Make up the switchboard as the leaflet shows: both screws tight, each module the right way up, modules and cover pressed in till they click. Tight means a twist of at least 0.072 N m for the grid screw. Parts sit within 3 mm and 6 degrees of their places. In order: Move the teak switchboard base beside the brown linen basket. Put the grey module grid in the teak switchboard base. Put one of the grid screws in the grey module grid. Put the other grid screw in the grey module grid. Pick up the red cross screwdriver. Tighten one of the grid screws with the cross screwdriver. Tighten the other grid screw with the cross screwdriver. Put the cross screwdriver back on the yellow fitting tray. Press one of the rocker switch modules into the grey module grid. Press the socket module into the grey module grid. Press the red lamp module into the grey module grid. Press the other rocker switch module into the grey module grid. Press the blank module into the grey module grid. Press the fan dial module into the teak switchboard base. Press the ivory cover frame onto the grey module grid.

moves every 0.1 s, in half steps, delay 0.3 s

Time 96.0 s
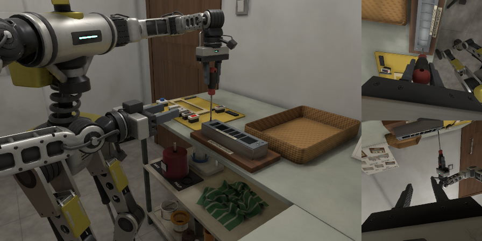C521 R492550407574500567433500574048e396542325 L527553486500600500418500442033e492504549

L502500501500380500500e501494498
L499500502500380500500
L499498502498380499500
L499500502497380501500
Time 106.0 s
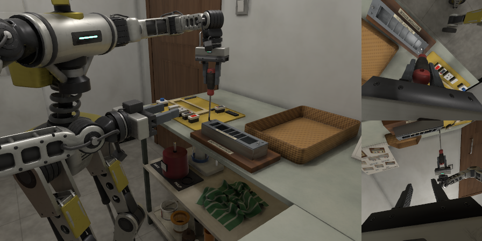C521 R492550407574500567433500574048e396542325 L526553487501600500407501537033e491504550

L500500500498378499500e497496503
L500498500500378500500
L500498500499380502500
L502500501499380502500
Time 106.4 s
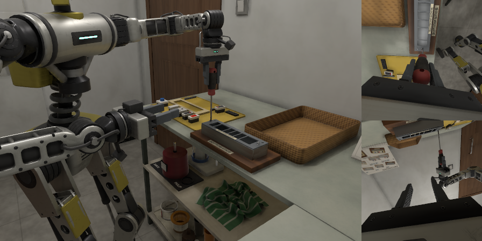C521 R492550407574500567433500574048e396542325 L527553487501600500413501450033e491504550

L501500503500380500500
L499500502500380500500e497494503
L500500500500380500500
L500498500500380500500
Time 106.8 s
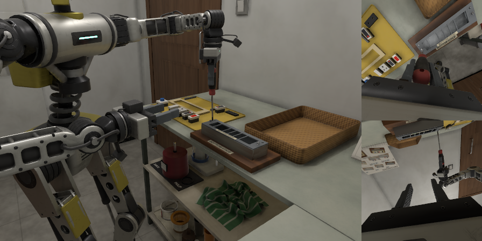C521 R492550407574500567433500574048e396542325 L527553487500600500486500401033e491503549

L500500500500380500500
L497500501498380499500
L497500501498380499500
L500500500500388500500e501494498
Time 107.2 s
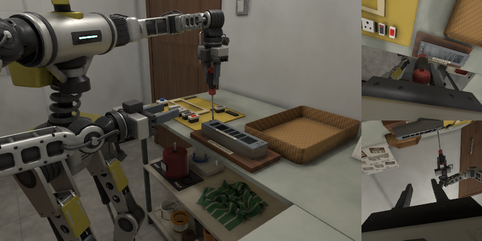C521 R492550407574500567433500574048e396542325 L527553487500600500568500427033e491503550

L500500500499430502500
L500498500500474500500
hold
hold
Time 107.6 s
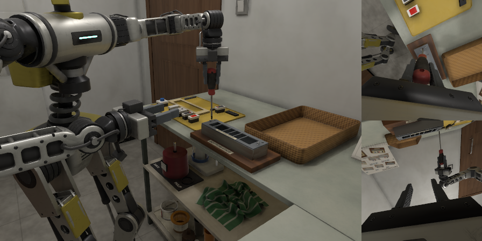C521 R492550407574500567433500574048e396542325 L526553487501600500600499501033e491503550

L501506498500504500500
L501514498500516500500
L501512498500552500500
L500504500500590500500
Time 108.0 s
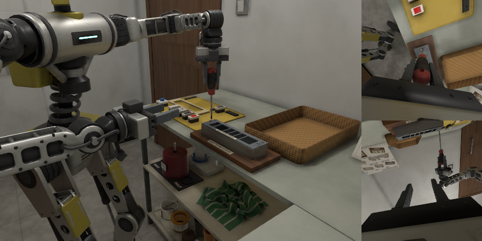C521 R492550407574500567433500574048e396542325 L526553487501600500600499506033e491503550

L500502500500608500500
L500502500500606500500
L501502498500582500500
L501502498500554500500e501494498
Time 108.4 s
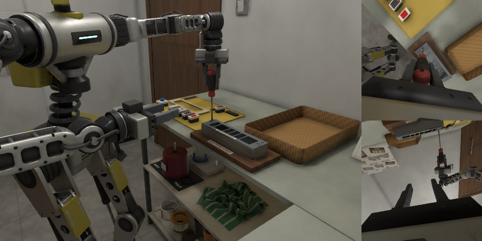C521 R492550407574500567433500574048e396542325 L526555487501600500591500459033e491503550

L503502499498540499500
L500502500498536499500
L500502500500536500500
L500502500500542500500
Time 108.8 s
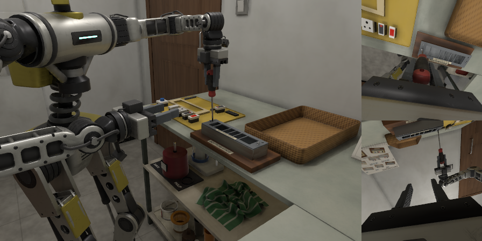C521 R492550407574500567433500574048e396542325 L527555487500600501557500418033e491503549

L501502498500568500500
L501502498500596500500
L501502498500608500500
L500502500500606500500
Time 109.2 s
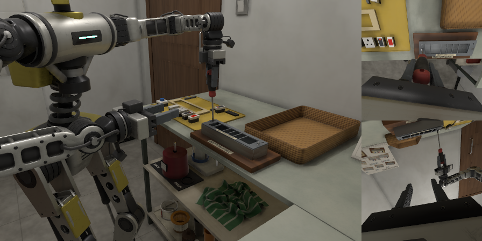C521 R492550407574500567433500574048e396542325 L527555487501600500528500404033e491503550

L498502499500582500500e497496503
L498502499499554502500
L500502500499540502500
L500502500499536502500
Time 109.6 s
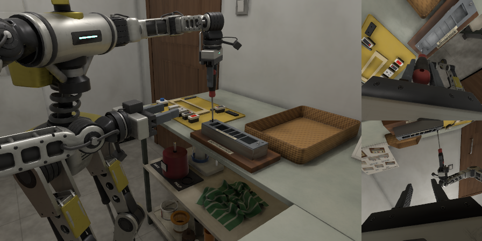C521 R492550407574500567433500574048e396542325 L527555487501600500461501408033e491504549

L500502500500536500500
L498502499500542500500
L498502499500568500500
L498502499500590500500
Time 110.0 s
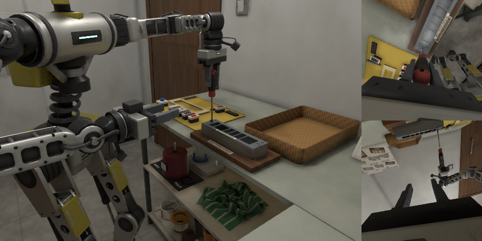C521 R492550407574500567433500574048e396542325 L527555487501600500429501429033e491503549

L500502500499572502500
L500502500501540503500
L500502500502526501500
L500502500500524500500
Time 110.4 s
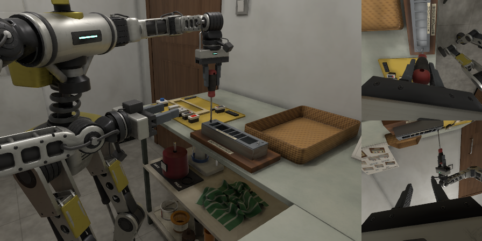C521 R492550407574500567433500574048e396542325 L527555486501600500403501474033e491504550

L500502500500522500500
L500502500500522500500
L500502500502522501500
L500502500499522502500e501496498
